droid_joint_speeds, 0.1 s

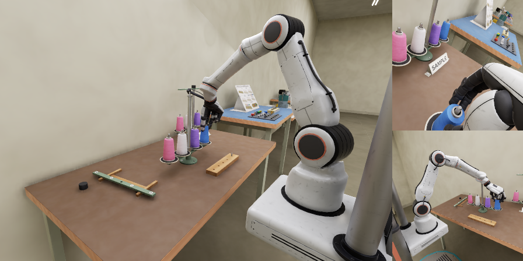R joints 16 23 98 -59 44 84, 691 -270 165, 20 3 -98, 26 -97 2, 35, tips 22 36 177, 34 93 178, 9 93 178, -14 61 79, -31 59 72. Torso joints 438. Base. Camera -11 640 458, 62 -73 -27, -76 -65 3

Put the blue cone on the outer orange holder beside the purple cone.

[0.00, 0.00, -0.01, 0.01, 0.01, -0.02, 0.73, -0.005, -0.045, 0.005, 0.005, 0.042, 0.006, 0.000, 0.031, 0.005, 0.000, 0.000, 0.000, 0.000, 0.000, 0.000, 0.000, 0.000, 0.000, 0.00]
